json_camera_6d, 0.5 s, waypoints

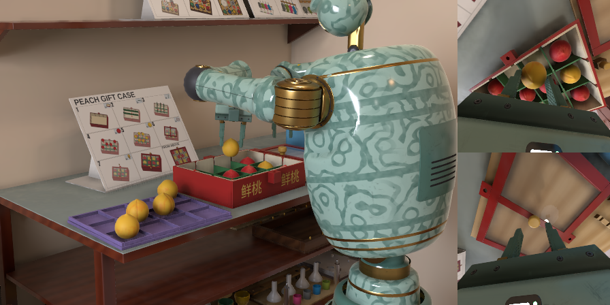R 189 -65 2183, 0 97 23, 100 1 -1, 46. L 8 -31 1917, -7 96 28, 100 7 3, 49. Base. Camera 523, 0 -97 -22
{"right": {"position": [0.189, -0.065, 2.183], "rotation": [0.016, -0.225, 0.974, 1.000, 0.007, -0.015], "gripper": 0.046}, "left": {"position": [0.008, -0.031, 1.917], "rotation": [-0.014, -0.279, 0.960, 0.997, 0.066, 0.033], "gripper": 0.049}, "base": [0.000, 0.000, 0.000]}

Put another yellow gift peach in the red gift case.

{"right": {"position": [0.189, -0.065, 2.182], "rotation": [0.016, -0.225, 0.974, 1.000, 0.007, -0.015], "gripper": 0.046}, "left": {"position": [0.007, 0.021, 1.928], "rotation": [-0.014, -0.278, 0.960, 0.998, 0.057, 0.031], "gripper": 0.046}, "base": [0.000, 0.000, 0.000]}
